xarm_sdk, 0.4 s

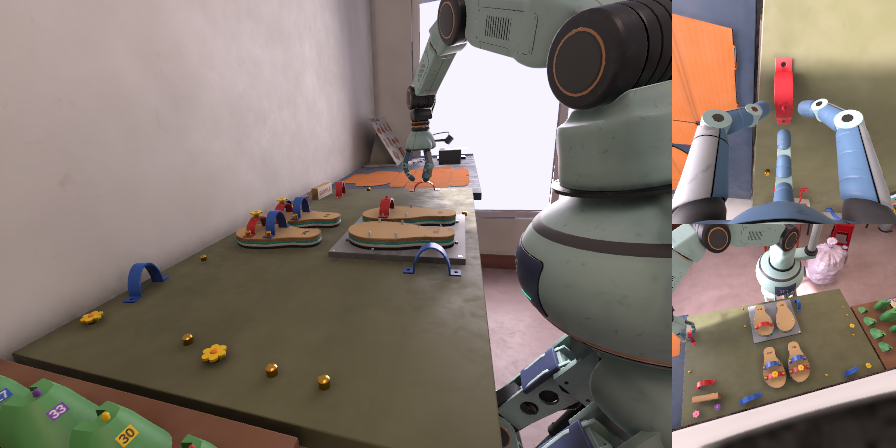R 277 -594 48, 0 0 -100, 36 93 0, 37, tips 0 -26 147, 23 14 147, -23 13 147. Base. Camera 161 571 254, 33 -90 -29, -94 -32 -8
arm.set_servo_cartesian([276.7, -594.1, 48.2, -179.8, 0.2, 159.1])
arm.set_gripper_position(221)
arm.move_thumb(0.0, -26.2, 146.7)
arm.move_index(23.4, 13.6, 146.9)
arm.move_middle(-22.7, 13.2, 146.7)
base.move(0.0, 0.0, 0.0)

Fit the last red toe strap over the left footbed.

arm.set_servo_cartesian([276.9, -594.0, 38.8, -179.8, 0.2, 159.1])
arm.set_gripper_position(220)
arm.move_thumb(0.0, -27.0, 146.8)
arm.move_index(23.6, 14.3, 146.8)
arm.move_middle(-22.6, 13.1, 146.7)
